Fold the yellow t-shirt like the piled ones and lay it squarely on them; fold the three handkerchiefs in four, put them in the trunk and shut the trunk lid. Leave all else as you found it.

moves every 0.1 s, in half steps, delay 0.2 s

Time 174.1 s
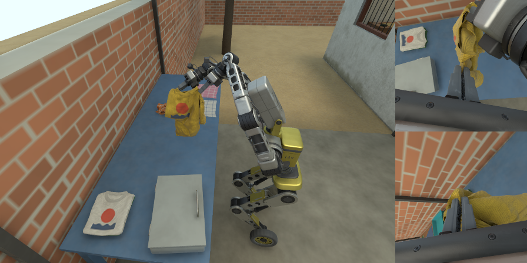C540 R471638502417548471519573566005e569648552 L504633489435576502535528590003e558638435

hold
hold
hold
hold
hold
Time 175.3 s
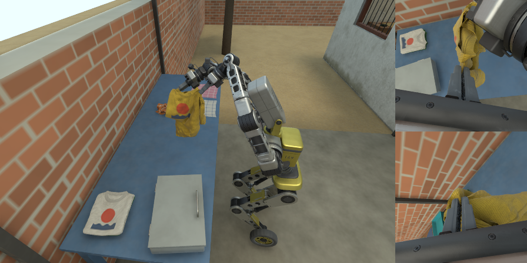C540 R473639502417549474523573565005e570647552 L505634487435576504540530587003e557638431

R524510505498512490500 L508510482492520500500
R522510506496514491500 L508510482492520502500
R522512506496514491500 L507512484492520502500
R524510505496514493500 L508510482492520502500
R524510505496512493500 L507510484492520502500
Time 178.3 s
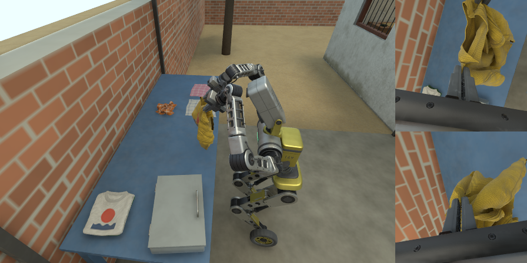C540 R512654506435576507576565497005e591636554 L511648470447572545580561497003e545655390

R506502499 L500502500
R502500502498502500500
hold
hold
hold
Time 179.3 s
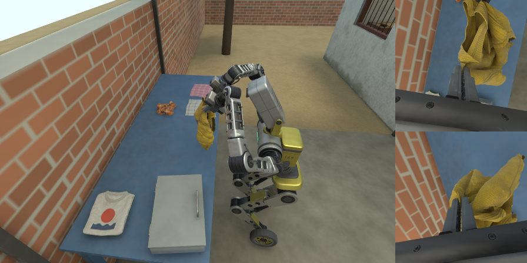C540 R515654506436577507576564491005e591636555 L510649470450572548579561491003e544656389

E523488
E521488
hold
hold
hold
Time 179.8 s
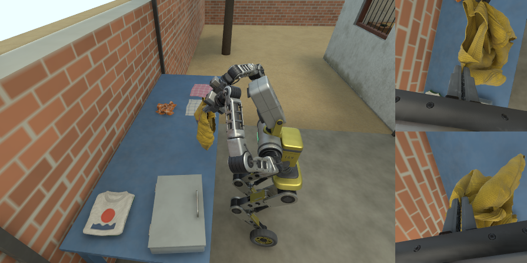C540 R515654506436577507576564491005e591636555 L510649470450572548579561491003e544656389

hold
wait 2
R514500498500500496500 L514500498500500498500
R530500496499500492500 L530500496499500494500
R548500494497498488500 L548502494497498488500
R560504493496498484500 L558504493494498485500
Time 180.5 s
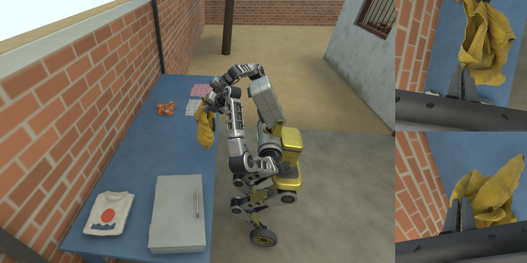C540 R515655506437577507577563491005e592636555 L511649470450572548579561491003e545656389

R564508493496500482500 L564508494494498483500
R566512492496500480500 L566510492494498483500e514488498
R560514493496498480500 L559514491494498481500e514490496
R550516494496498480500 L552516494496498480500
R540520495496500480500 L538520496496500480500
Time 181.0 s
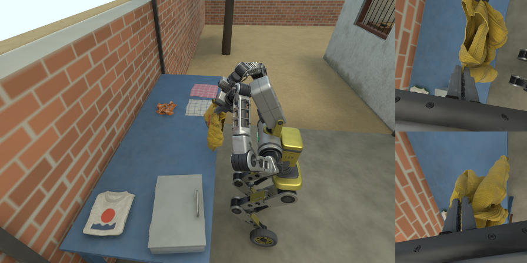C540 R531656504448585504585552490005e596636558 L527650468459580544586549490003e547653389

R530526496496500480500 L530526496494500481500
R524536497496498480500 L524538497494500481500
R520550498494498481500 L520552498496498480500
R516562498494498483500 L516562498496498482500
R514568498494500483500 L514570498494500483500e490524483
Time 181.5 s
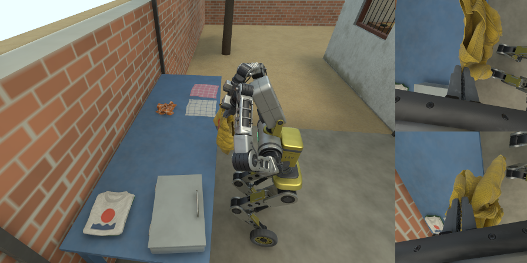C540 R541662503464593500593536489005e596637560 L537657467474588540594533489003e547653389

R510568499496500484500 L510568499496500484500
R504564500496500486500 L504566500496500486500
R496558500498500486500 L494562501496500486500
R486554502499500488500e478510503 L486558502497500488500
R476552503499500488500 L476554501497500490500
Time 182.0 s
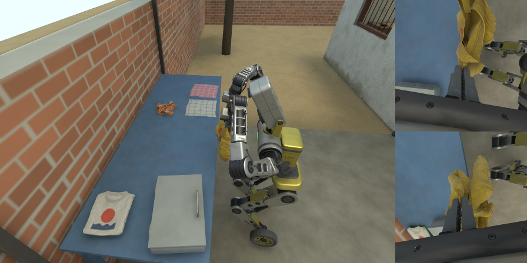C540 R544680502478597495597522489005e592641566 L540675466487592536598518489003e544660384

R470552504499500490500 L470554504497500490500
R462552504499500490500 L462554504497500490500
R458550505499500492500 L458552505497500492500e486522500
R454546503499500494500 L454550503497498494500
R454546505500500496500 L454548505498500496500
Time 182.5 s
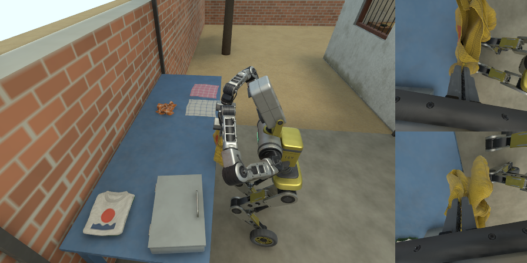C540 R538695503488599495599511489005e583645566 L533690467497594533599508488003e539668384

R456546505 L456548505498500498500
R458544505500500498500 L458548505498500498500
R460542505 L460546505
R458544505 L458546505498500500500
R456542505 L456544505
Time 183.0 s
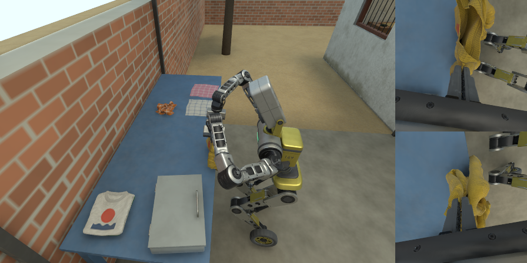C540 R526707504492600494599507488005e574651565 L522704469500595531599503488003e535675385

R456542505 L456544505e491516507
R454542505 L454544505e491512509
R454540505 L452542506498500502500e487516512
R452538506 L452542506e486520514
R452538506 L452540506498500500500e486520516
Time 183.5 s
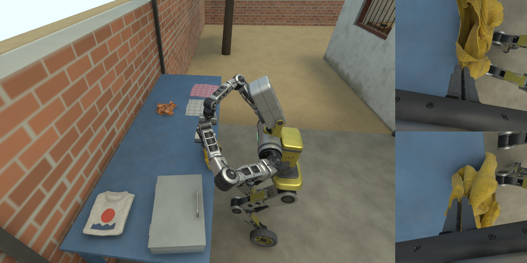C540 R514719506493600494599507488005e566657562 L510716470500595530599503488003e531680387

R450536506 L452538506e486516520
R450534506 L450536506
R450534506 L450536506498498502500
R450532506500500502500 L448534504
R448530504500500504500 L448532506498500504500
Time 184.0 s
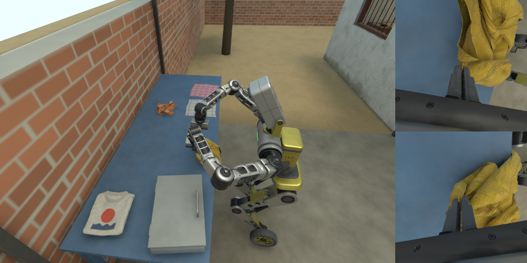C540 R501729507493600494599506489005e558665558 L496727471500596528599503488003e527685392

R446528504501500506500 L448530506499500506500
R446528506501500508500 L446528506499500510500
R447526508501500510500 L444528507499500512500
R444524507501500512500 L444528507500500514500e492504521
R442524507502500514500 L444526507500500516500
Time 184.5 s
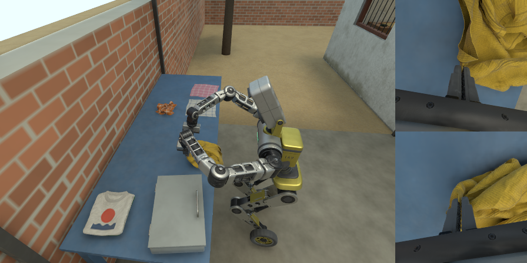C540 R486737509489599495599510489005e551673552 L482735473496596527599508489003e524689398

R446522506501500512500 L446522506500500516500
R452518506499500512500 L452520506500498514500
R464512504499500510500 L462514504501498512500
R474508503501500508500 L474510503501500508500
R486504502 L486504502
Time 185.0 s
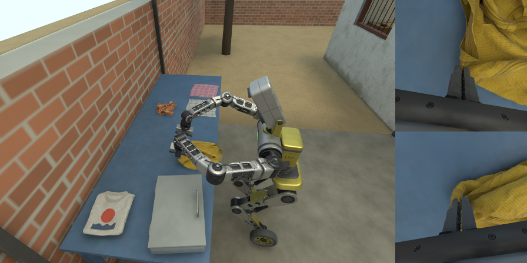C540 R472743510479598495597521489005e547680547 L468742475483595526597520489003e522692404

hold
R500500500
hold
hold
hold
hold
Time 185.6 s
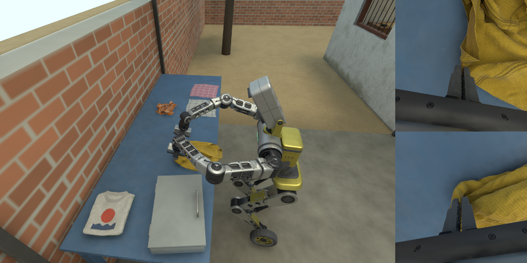C540 R469745511475597496596524489005e546682545 L464743475480594527596524489003e521693405

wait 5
B506500499
B518500498
B533500497
B546500496
R498502500 B555500495
B559500495
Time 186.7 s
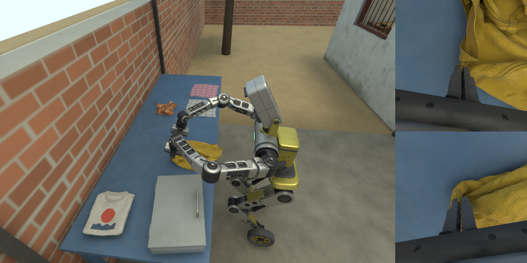C540 R462744513475597496596524489005e540682547 L458743477480594527596524488003e514693407

B559500495
B554499495
B546499496
L502500500500500502500 B534500497
B520500498
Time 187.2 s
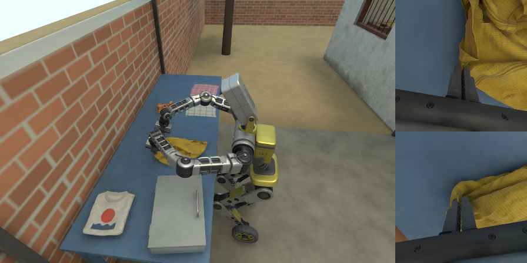C540 R433745522475597496596524487005e511682555 L428744487481594527596524487003e483693415

L502498498
hold
hold
hold
hold
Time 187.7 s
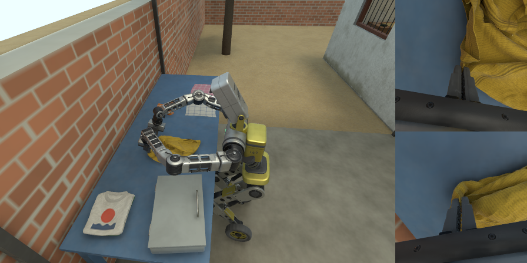C540 R424744526475597496596524486005e502682558 L418743490480594527596524486003e473693418

hold
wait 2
R500502500 L500504500
R498506500 L500506500498500498500
R496510501500500498500 L498510500496498499500
R496512501500498498500 L498514498496496499500
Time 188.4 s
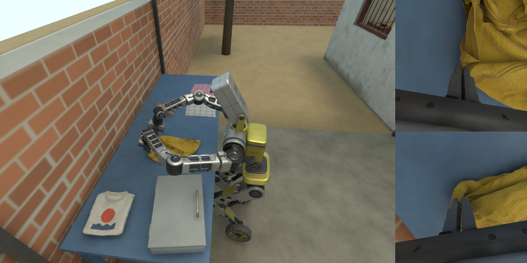C540 R424745526475597496596524486005e502682558 L418744490480594527596524486003e473693418

R494514501500498498500 L497518496496496499500
R494516501500498498500 L498518498494496499500
R494514501500498498500 L498518500494496499500
R496512501500498498500 L498516498496498499500
R496512501500498498500 L498512498498498498500
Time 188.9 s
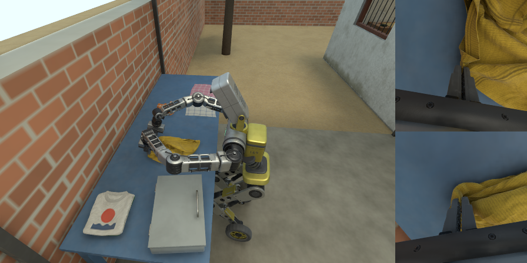C540 R422748526477597496597522488005e501685556 L418748490481596522597522488003e473694420

L498508498498498498500
R498504502
hold
hold
hold
hold
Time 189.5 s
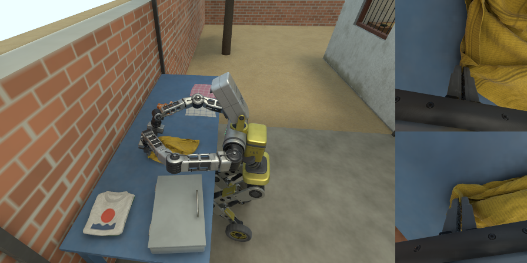C540 R422750526478597495597521489005e500687555 L417750489482596520597521489003e472695422

hold
R498496502500500498540
R499488506
R499478508
R501466510500500498500
R504460514
R506460515501500496500
R511460517501498496500
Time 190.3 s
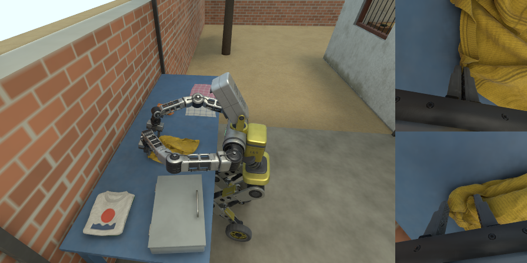C540 R422745528480598495597520489045e501686555 L417750489482596520597521489003e472695422

R512460514501494496500
R519462517503492493500
R523466519505490493500
R531470518505490495500
R535472517505492495500
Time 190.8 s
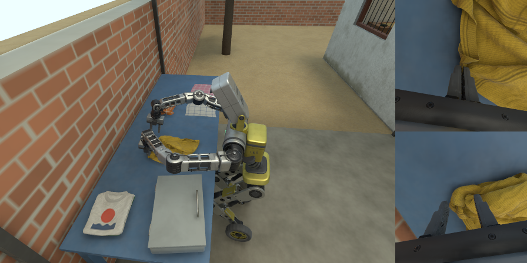C540 R425735532484599496598516492045e502681557 L417750489482596520597521489003e472695422

R537476517505492493500
R539480514505492493500
R536484513503492495500
R534486511503492495500
R527490508
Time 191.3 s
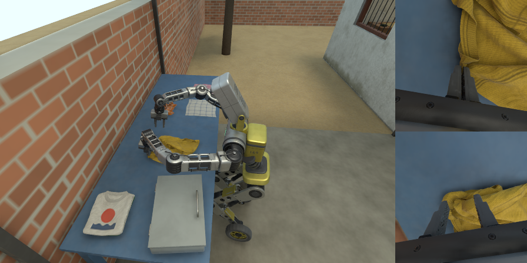C540 R434728537489599500599511502045e507674564 L417750489482596520597521489003e472695422

R519494505502496498500
R509498505
hold
hold
hold
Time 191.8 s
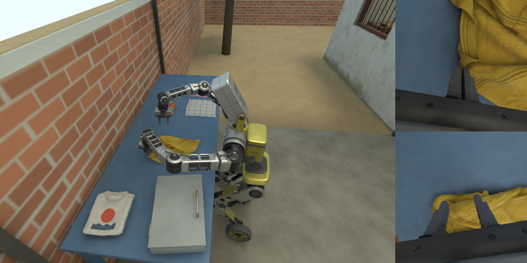C540 R440725539491600501599509506045e510670569 L417750489482596520597521489003e472695422

R500500498500502500493 L484500502501500506538
R499502496500504498500 L470494504499500510500
R497504492500506498500 L472476500499500508500
R495506491499506496500 L481452495499500504500
R494506485499508496500 L504436489497500496500
R493510481498508498500 L530432487494498487500e508458499
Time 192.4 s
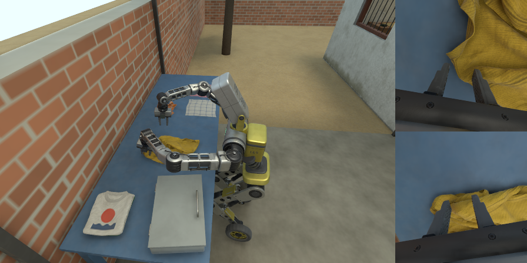C540 R440726538492600501600508504038e510671567 L413748490477595520596525489041e472694424

R495512479498508498500 L556444486492498485500
R495510479500508498500 L575462489490500485500
R494510477500506498500 L585480487490500487500
R496510476500506498500 L587488489490498489500
R496510476500506498500 L588492491490498489500e510482474
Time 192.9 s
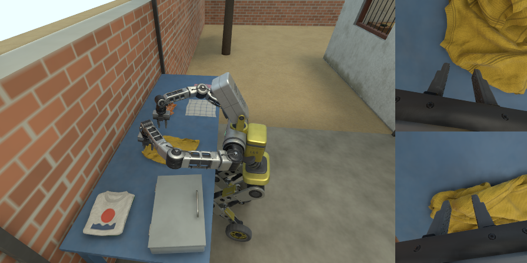C540 R438728533495600501600505496038e507673562 L423733487485598514598516489041e474686421

R496510476500504498500 L590494493493500491500e511482476
R496508476500504500500 L590496493493500491500e509486478
R498508476 L588498493493500491500e508488483
R498508476500502500500 L590498495491500491500
R496510476500502500500 L588498495491498491500
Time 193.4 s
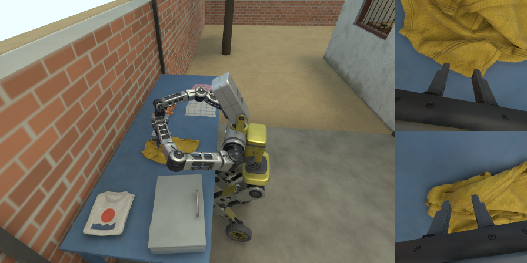C540 R437731527497600500600503492038e504675557 L447731484494600506599507488041e477681414

R496508476 L586500505
R496508476500502500500 L582504520497500496500
R496510476 L576508537e498482531
R498512476500502500500 L570510548500500500500e497482545
R498510476 L563512557500500502500
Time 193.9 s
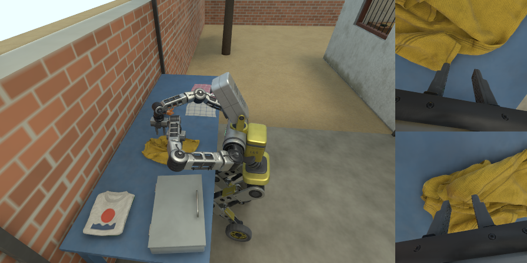C540 R437733520497600501599504490038e503676552 L470731485499600500599501489041e478679413

R496510476 L560514562
R497512478 L556518564
R497514480 L552520565502500502500
R497516482 L548524568
R497518482 L544528566500500502500e506500578
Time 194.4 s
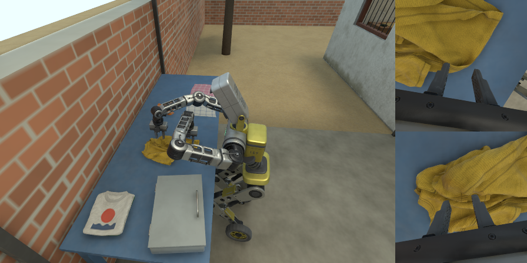C540 R436736514497600501599503489038e501679547 L487734500498600500599502489041e476676430

R500520486 L537536557e508502570
R499518490 L527540547
R499516494 L517538534
R499510496 L512528525
R500504498 L506514513
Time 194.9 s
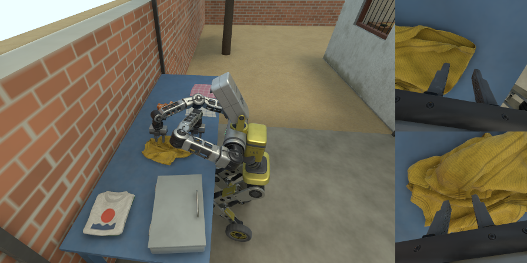C540 R435741510497600501599503489038e500682544 L498743516496600500599504489041e477677449

R500502498
hold
hold
R500506500 L500506500
R500512500 L500514502
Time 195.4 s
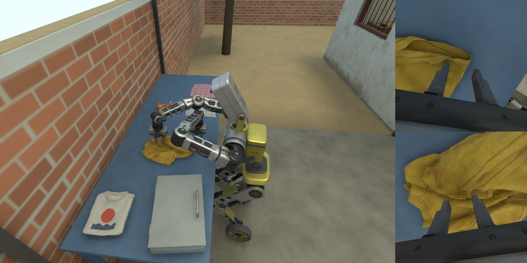C540 R435742509497600501599504489038e500682544 L500747520496600500599504489041e478679453

R500520500 L498520502
R500526500 L499524504
R500528500 L501526504
R500528502 L501526504
R500522500 L498522502
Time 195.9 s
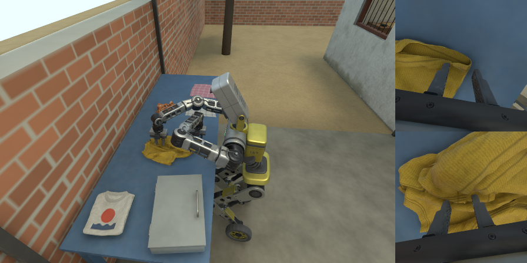C540 R435747509497600501599503489038e500684544 L500751521496600500599504489041e477681454

R500516500 L498516502
R500508500
L500506500
hold
hold
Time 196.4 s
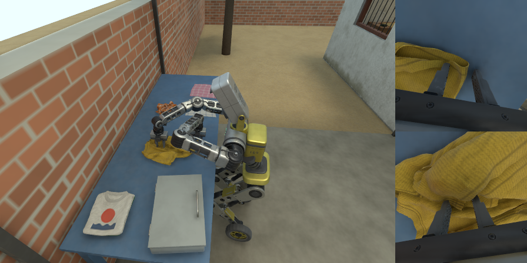C540 R435751509497600501599504489038e499686544 L499755521496600500599504489041e477684455

hold
R500500500498500500490 L500506500500500498460
R500500500498500500490
R500500500500500500490
R500500500500500500490
R498500500500500500490
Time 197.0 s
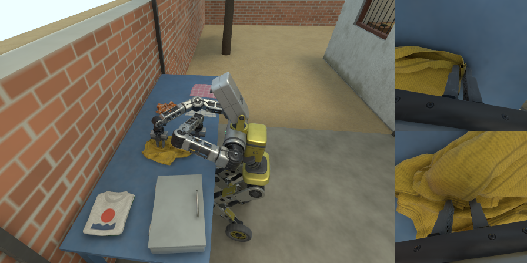C540 R435751509496600500599504489028e499686545 L499755521496600501599504489003e477684455

R498500500500500500491
R500502500500500500493
hold
R500500500500500500495
hold
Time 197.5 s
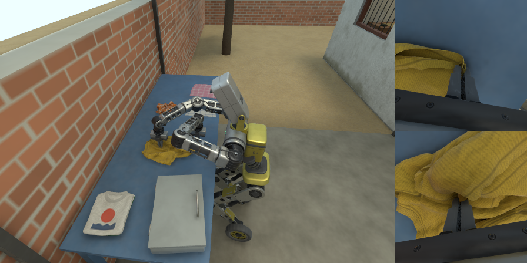C540 R435752509496600500599504489003e499687545 L499755521496600501599504489003e477684455

hold
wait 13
R502494502 L503504495
R505488503 L503500493
R507480503 L502494490
R509476503 L502488488
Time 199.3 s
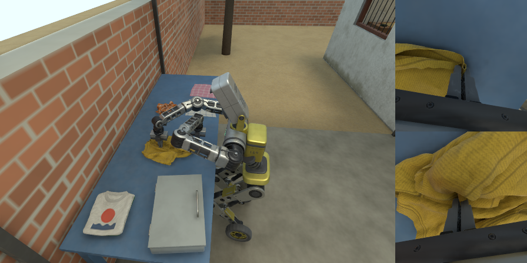C540 R435751509496600500599504489003e499686545 L499755521496600501599504489003e477684455

R510470502 L502484486
R511466504 L502482486
R511466504 L502482486
R511468504 L502482486
R510470502 L500482486
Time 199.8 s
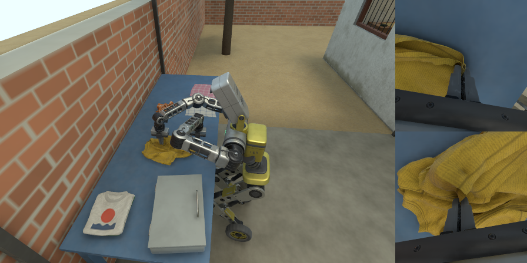C540 R438744510496600500599504489003e501681548 L500751518497600501599503489003e477682452

R510472502 L500484488
R509478503 L503488491
R504484501 L501492494e503488495
hold
R500498500
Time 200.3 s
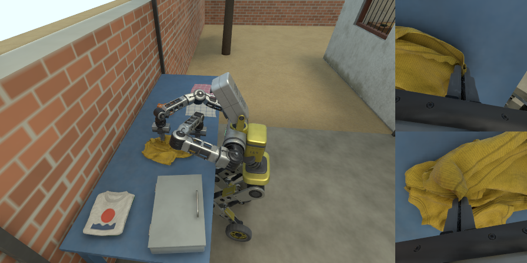C540 R441736511496600500599504489003e503676550 L500747515497600501599503489003e476680448

hold
hold
hold
R501492504 L501496494500506500500
R501484506 L502492488500510500500
R501474510500500498500 L501486480500514498500
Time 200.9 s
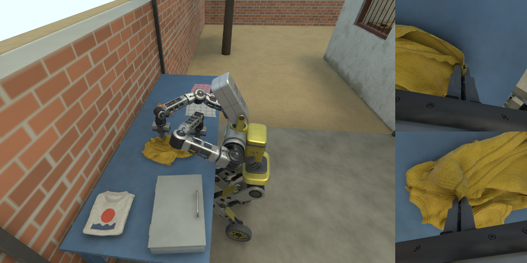C540 R441735511496600500599504489003e503676550 L500747514497600500599503489003e477678448

R502470514 L502482473500520498500
R509466517500500498500 L501478465498524498500
R517464520500500498500e514472514 L500476460498526498500
R523464521 L499476456500526498500
R526468522502500498500 L501476453500526498500
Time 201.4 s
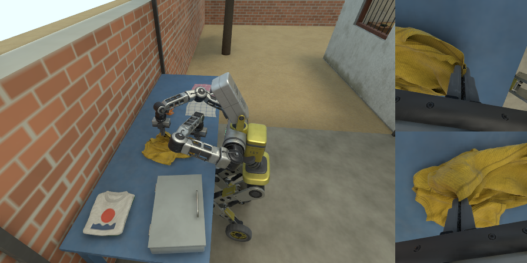C540 R442727514498600500599502489003e504673552 L501742507498600500596502471003e476677441

R532472524499500496500 L501478453498526498500
R536474525 L499478454497528496500
R540476526500500498500 L499478454498532498500
R544480526 L499480452500534500500e507496450
R546484525 L497482454500536500500
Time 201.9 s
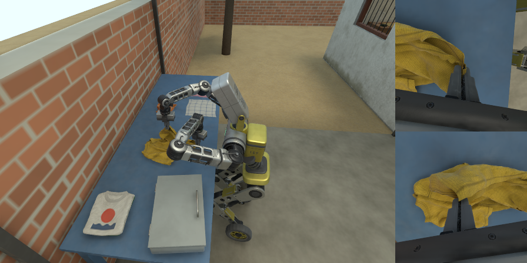C540 R450719521499600500599501489003e510665560 L500736495500600500585500448003e476677428

R548488525 L497482454498536500500
R550494525 L497484456498538498500
R552494525 L498486458500538498500
R554498522 L498490458500538500500
R554502522 L498492460498536500500
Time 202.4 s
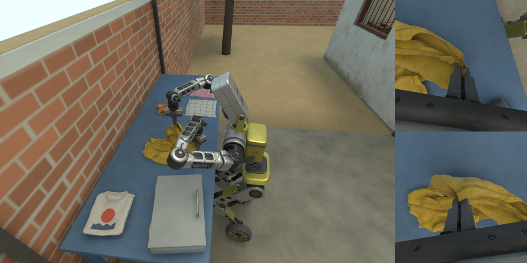C540 R464716528499600500599501489003e519660572 L500731482500600500563500422003e477678415

R554508520 L499496466498534500500
R551512519 L498498470500532500500
R551514517 L498500472500528500500
R551518517 L498502474500524500500
R551522515 L501506478500524500500
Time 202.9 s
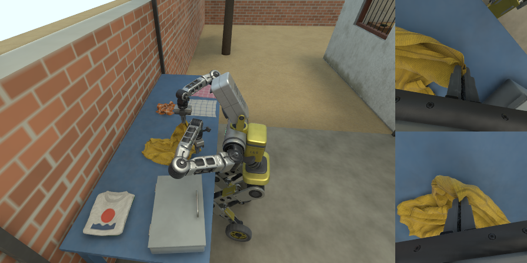C540 R478718533499600500599501489003e529658583 L499729472500600500535500406003e480682404

R548524513 L499508480500524500500e511506476
R546524511 L499508482498524500500
R544526510 L500510486500522500500
R542528508 L500512488500522500500
R539530506 L501514490500522500500
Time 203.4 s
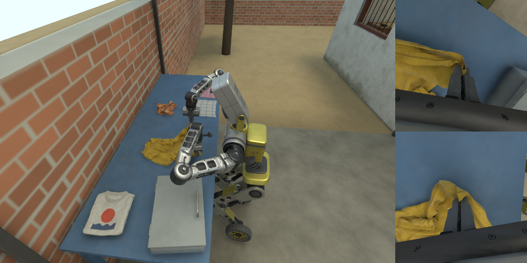C540 R491724537499600500599501489003e537660591 L499731467500600500514500401003e482685398

R537530505 L501514492500516500500
R535530505 L499514494500510500500
R531528504 L501514494500508500500
R529526504 L501516494500510500500
R525524502 L499514494500510500500
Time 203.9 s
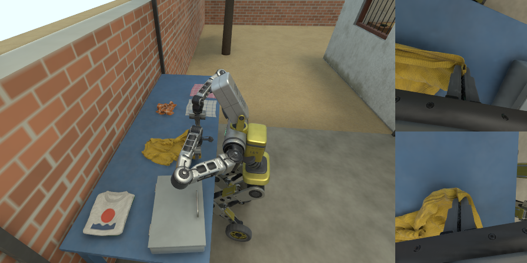C540 R501732538500600500599500489003e542662596 L499735465500600500499500400003e483688395

R522524501 L499514494500508500500
R518520499 L501512496498508500500
R514516500e504498499 L501510496498506500500
R508510501 L501506496500506500500
R504506499 L499504496
